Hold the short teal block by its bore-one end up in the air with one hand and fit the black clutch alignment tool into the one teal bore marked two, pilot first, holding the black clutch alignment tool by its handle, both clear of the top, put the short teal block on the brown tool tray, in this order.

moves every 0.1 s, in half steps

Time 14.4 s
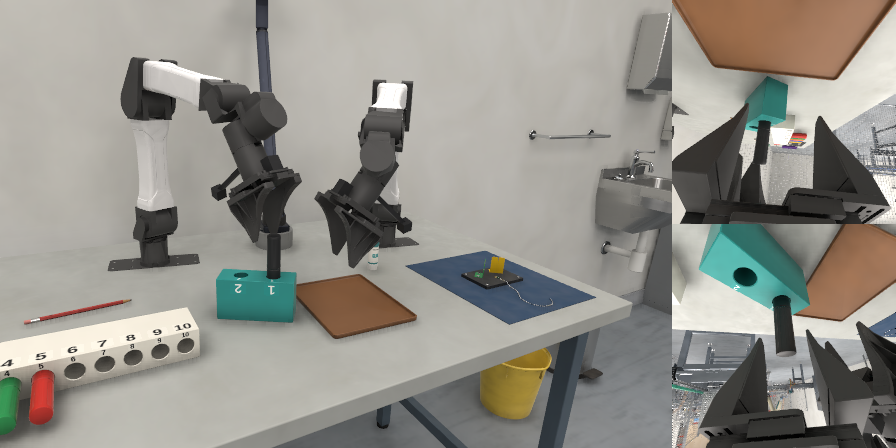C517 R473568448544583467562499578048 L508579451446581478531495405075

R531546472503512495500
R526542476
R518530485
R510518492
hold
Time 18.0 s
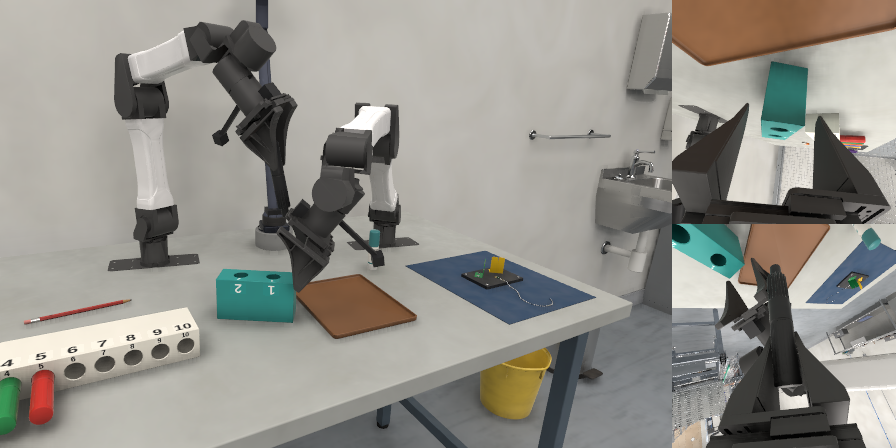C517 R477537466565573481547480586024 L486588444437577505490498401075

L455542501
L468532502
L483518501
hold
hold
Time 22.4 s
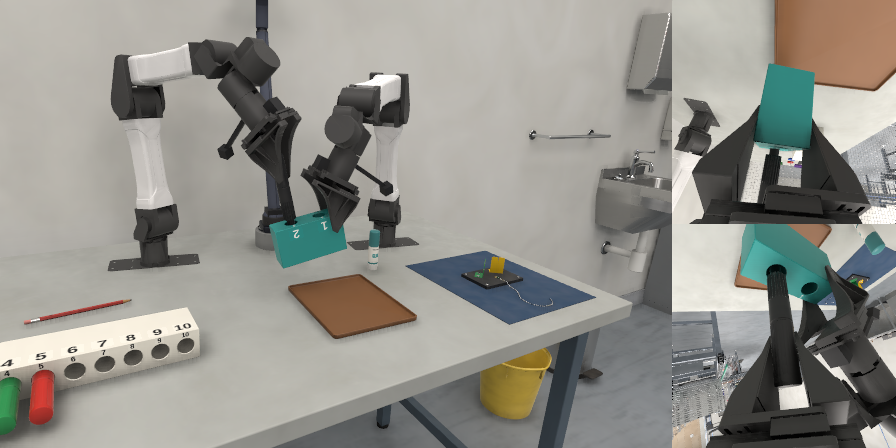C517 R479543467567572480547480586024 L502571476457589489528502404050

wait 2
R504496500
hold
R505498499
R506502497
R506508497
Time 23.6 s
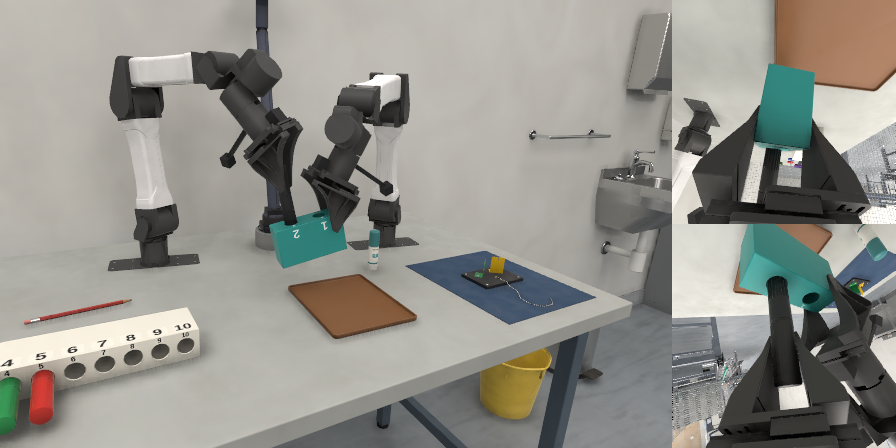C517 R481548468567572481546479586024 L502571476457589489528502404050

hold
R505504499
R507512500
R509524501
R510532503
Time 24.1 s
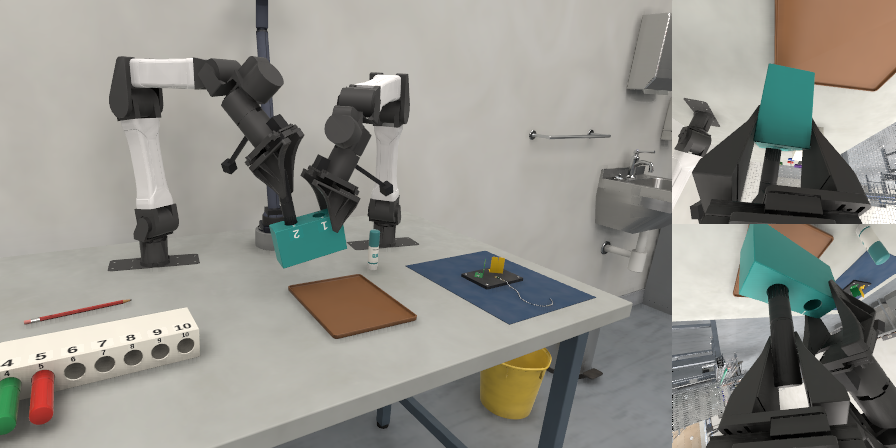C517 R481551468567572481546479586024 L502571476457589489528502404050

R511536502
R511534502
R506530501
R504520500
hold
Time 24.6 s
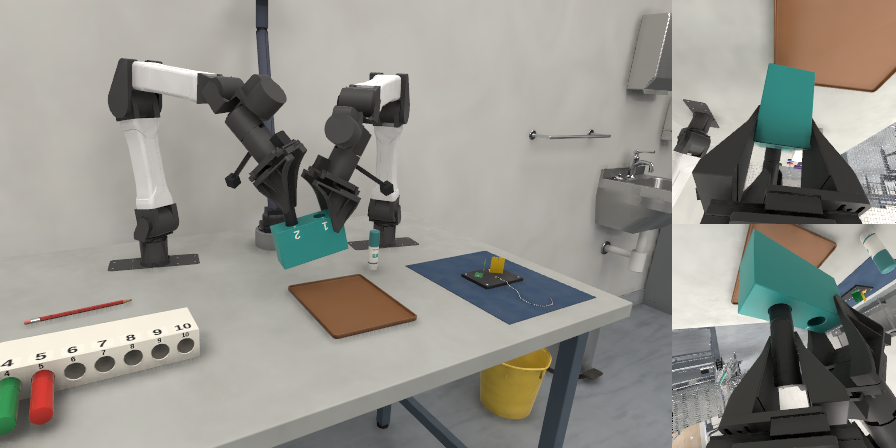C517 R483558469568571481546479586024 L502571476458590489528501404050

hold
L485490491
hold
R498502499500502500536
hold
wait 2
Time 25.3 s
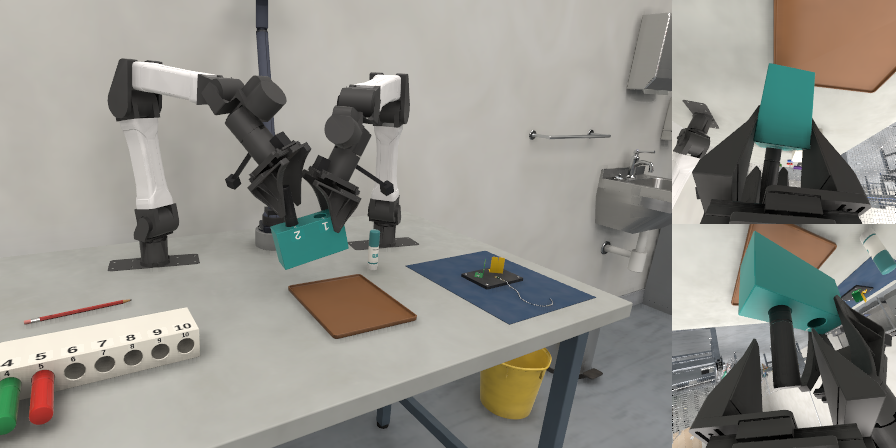C517 R483558469568571481546479586060 L502571476458590489528501404050

R498498499
R486492501
R467486504
R441478502498504503500
R415476491497510505500
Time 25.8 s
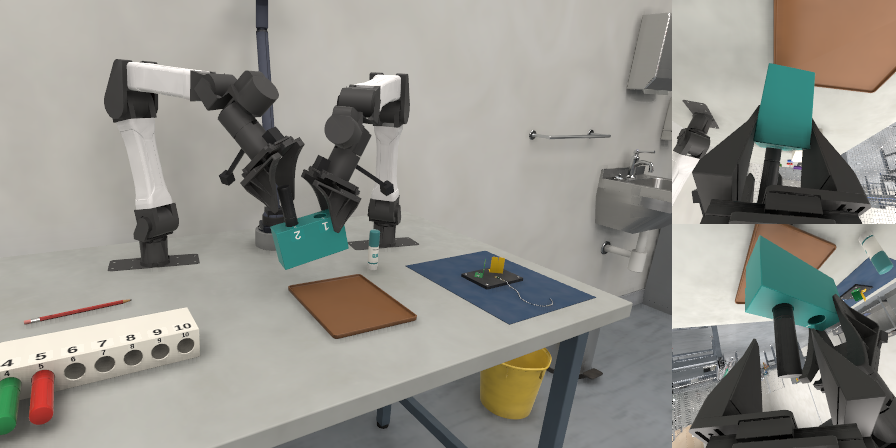C517 R478555469568571480547479586060 L502571476458590489528501404050

R399482466495522509500
R394492440493532512500
R397498427494538515500 L487490490496498507500
R399500426493540517500 L490490489495494504500
R403498429494540518500 L493492489495486497500
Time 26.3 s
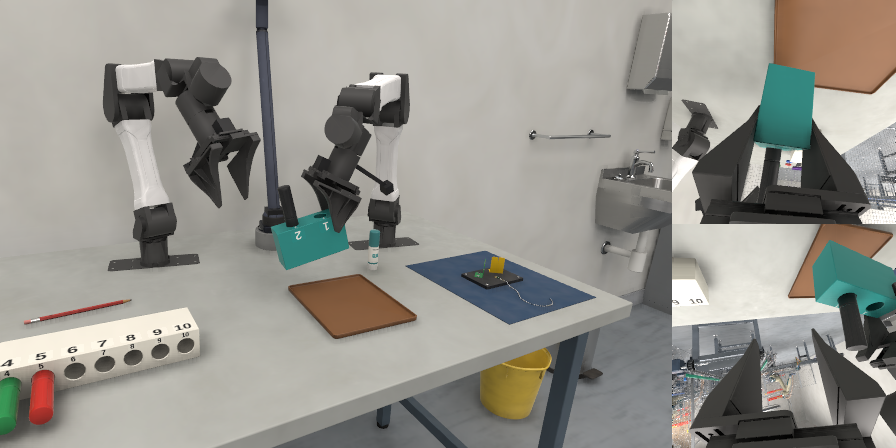C517 R457553458556574463566487574060 L503571477458590489529502404050

R406496431494540518500 L496492486496480491500
R417496439496534514500 L502494485496474484500
R432498453499528513500 L505496484493470480500
R454498468499518509500 L506496485492468479500
R470498480500510507500 L506496485490466478500
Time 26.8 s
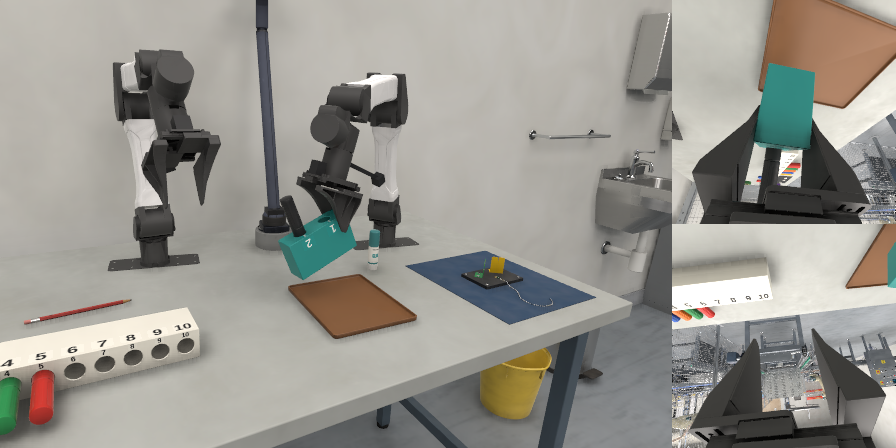C517 R437552443533578447585499552060 L506572476478596483549495413050

R483500490 L507496483487466478500
R490500497501502503500 L507498483484466479500
L507498483482466480500
L510498483478466478500
L513498482477466477500
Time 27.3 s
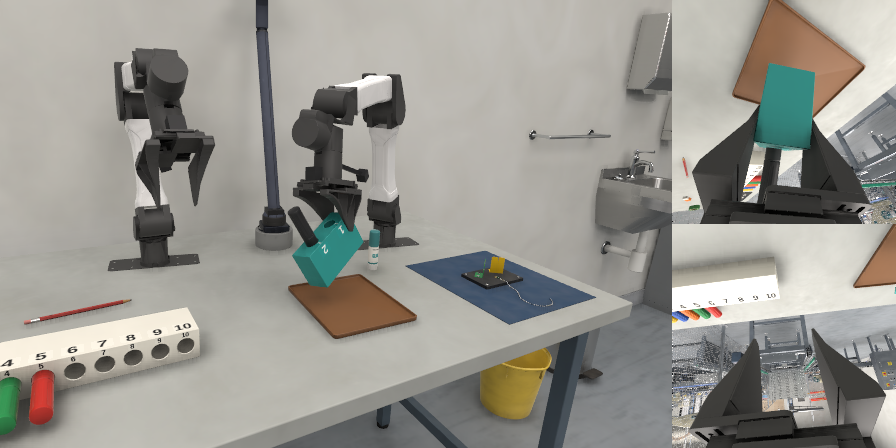C517 R435552441531579447586500550060 L508572476501597474566480427050

L514498480474466478500
L514498480468466479500
L515498479467466478500
L518498478464468479500
L519496476461468479500
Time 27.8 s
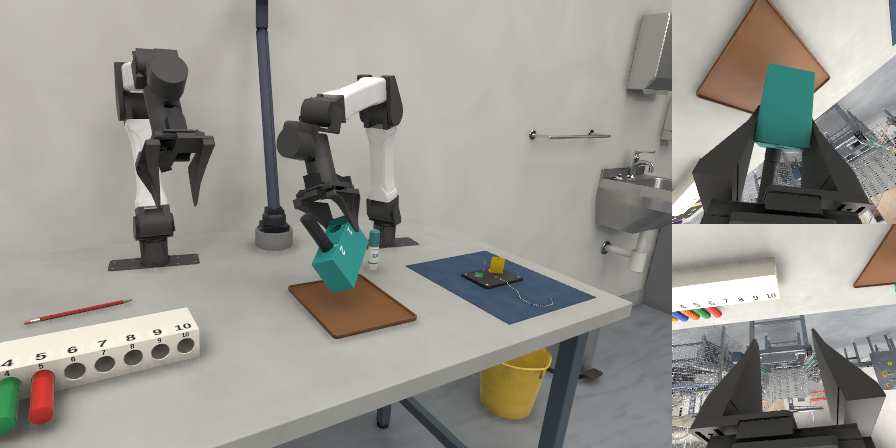C517 R435552441531579447586500550060 L512574475527589462577456453050

L520496477458470480500
L519494479457470479500
L521494480456472481500
L522494483456474481500
L519494483457478482500
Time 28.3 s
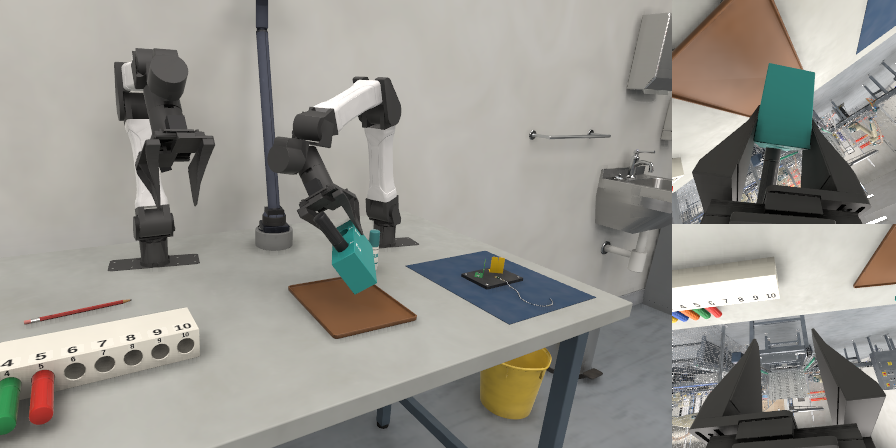C517 R435552441531579447586500550060 L515577474546574451578440482050

L519492483461482484500
L517492482469488486500
L514492485477492488500
L512488484
hold
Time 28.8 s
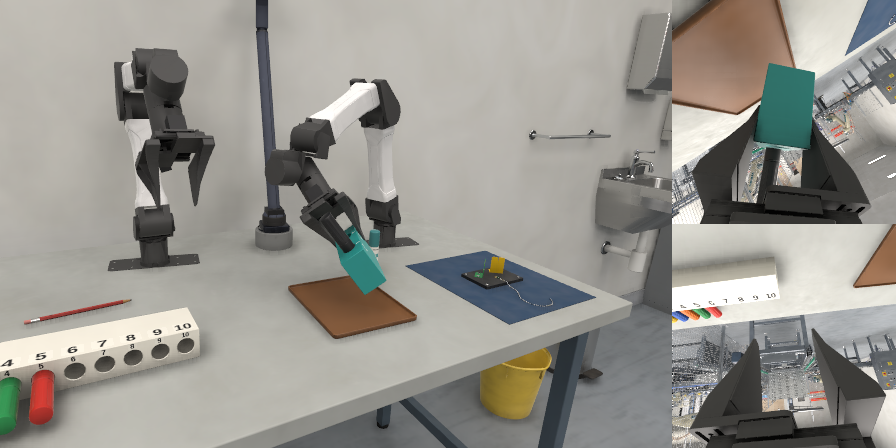C517 R435552441531579447586500550060 L516580474552566446576436495050

hold
hold
L513490487
L514502488
L519518488486498492500
L521528489488498493500
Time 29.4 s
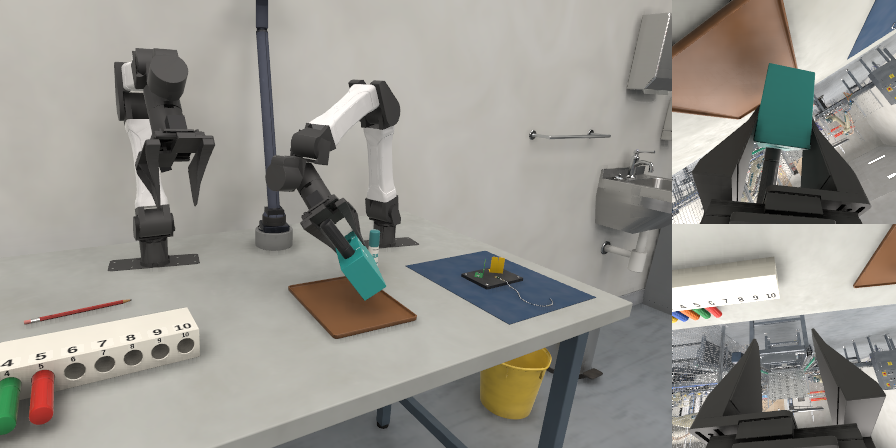C517 R435552441531579447586500550060 L517584474552566446577436495050

L518528490
L514522488
L512512484
L510502483489498491525
L510498487
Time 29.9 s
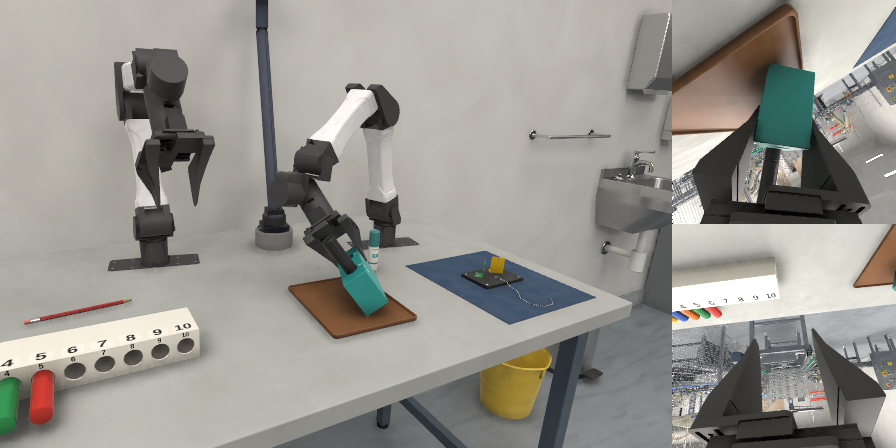C517 R435552441531579447586500550060 L518592474552565445576435497052

L508496491492500493500
hold
hold
L505492496
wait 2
L502488489496500495500
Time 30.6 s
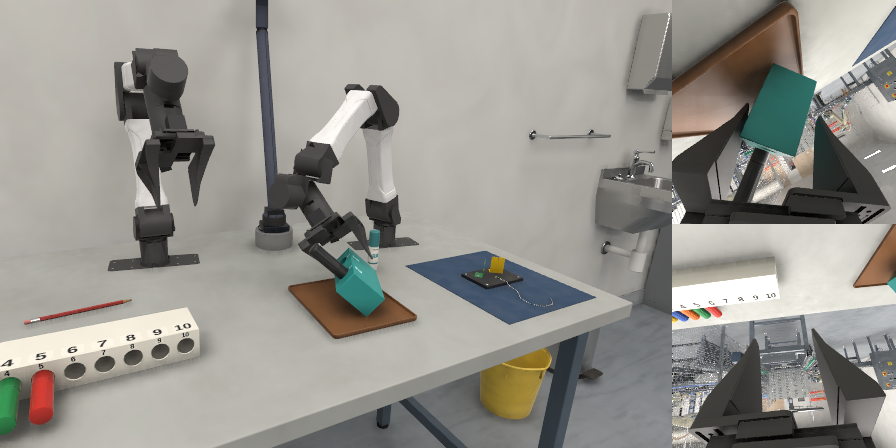C517 R435552441531579447586500550060 L518592473553563444576435498075

L498482485497504494500
L493476477496506491500
L489474472497508489500
L482482475496506484500
L478496482497504477500
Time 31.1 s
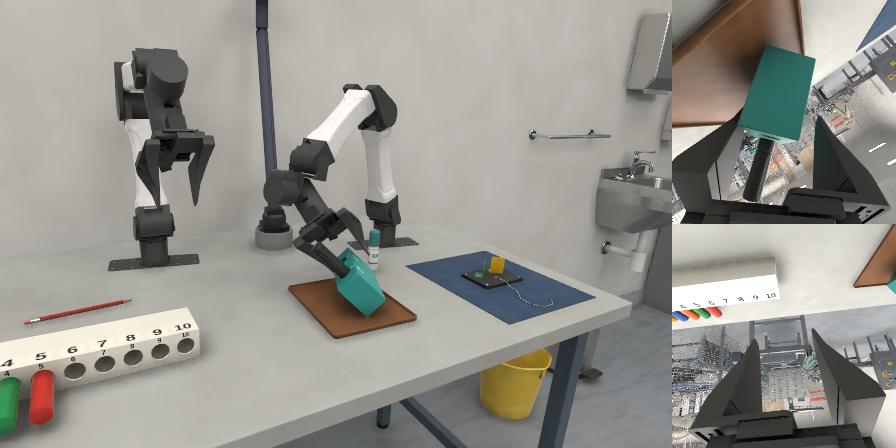C517 R435552441531579447586500550060 L515589470554561441572431494075

L477508488497502473500
L477514491498500471500
L482516494498500476500
L488516497500502481500
L491512495505508487500
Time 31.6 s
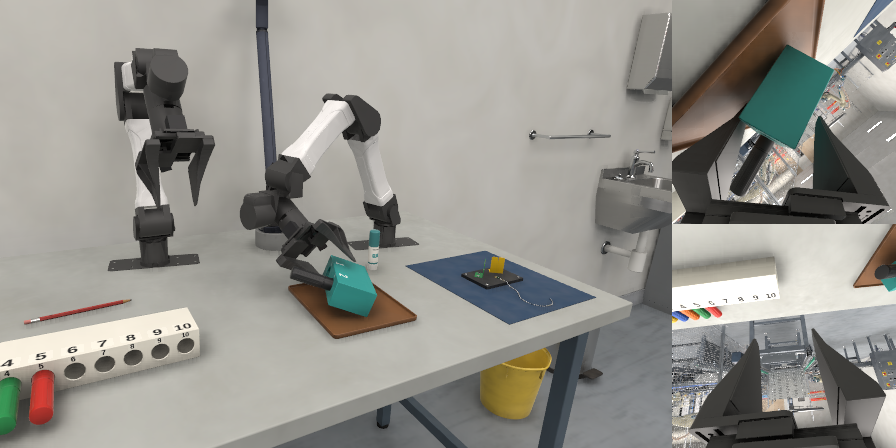C517 R435552441531579447586500550060 L510594468562552441559420492075

L493506491511512493500
L491500488518518497500
L486494489521520501500
L479480497514516499500
L471464506507510500500
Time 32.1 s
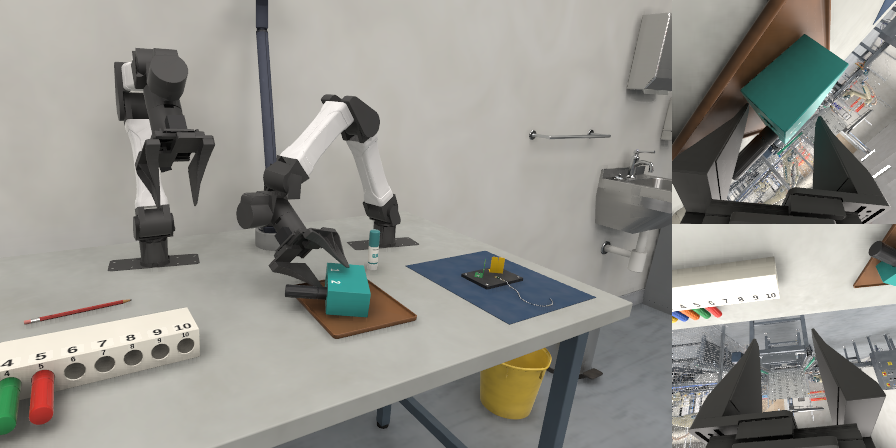C517 R435552441531579447586500550060 L506595467555559441557422474075

L469440517
L467422532501502498500
L469412537
L469412537
L471422529
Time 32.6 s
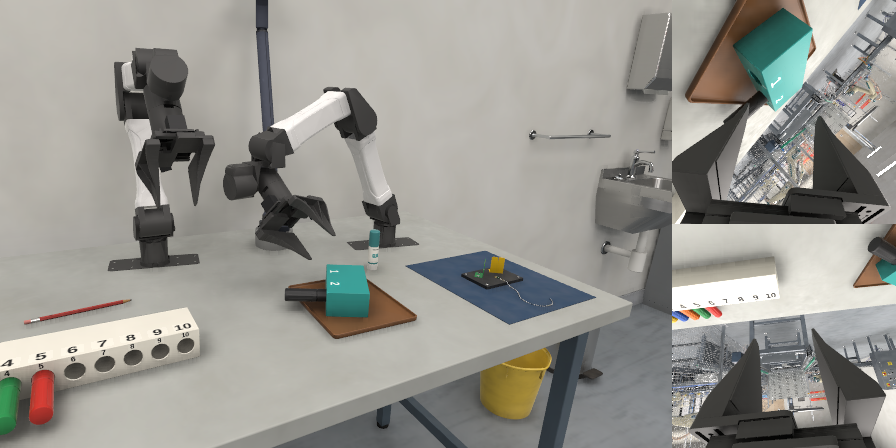C517 R435552441531579447586500550060 L499578473554560441556422472075

L477436523
L483456518
L490474513
L494488506
hold
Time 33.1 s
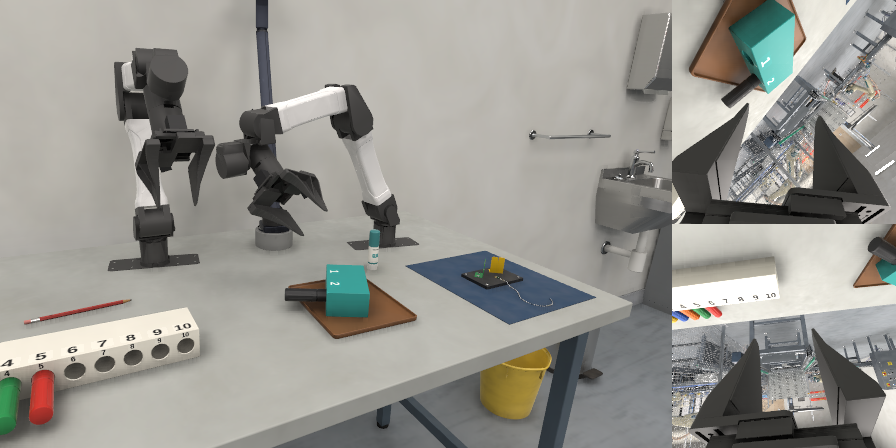C517 R435552441531579447586500550060 L495569477554559441555422472075

hold
hold
hold
hold
hold
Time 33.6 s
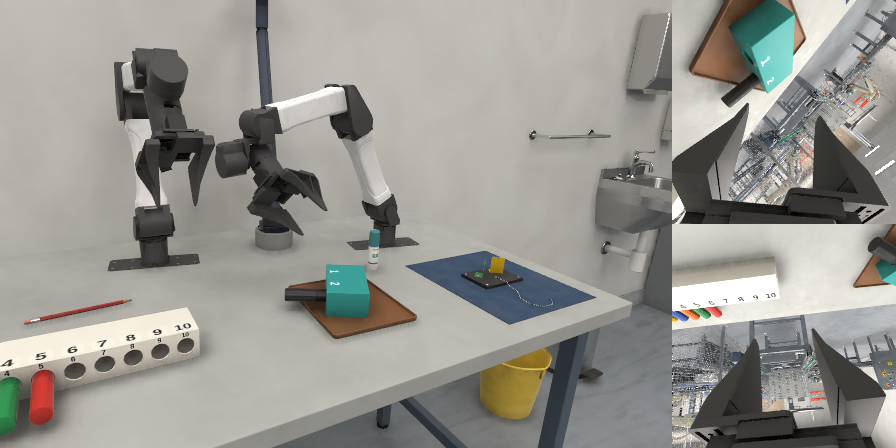C517 R435552441531579447586500550060 L495568477554559441555421472075

hold
hold
hold
hold
hold
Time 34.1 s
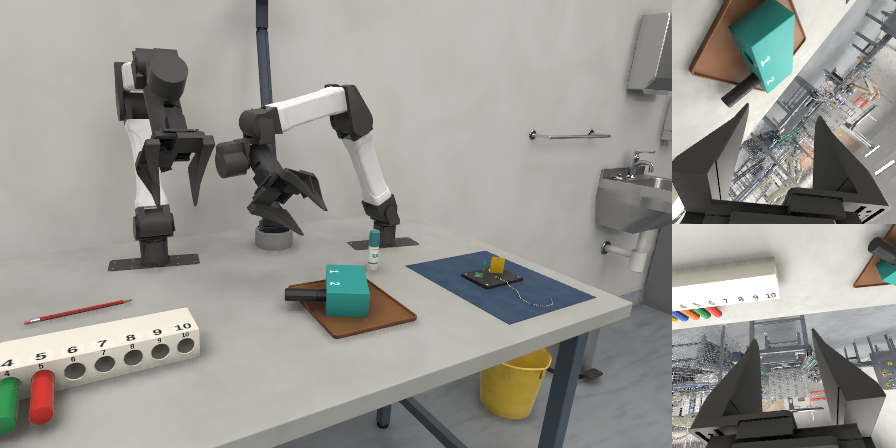C517 R435552441531579447586500550060 L495568477554559441555421472075

done
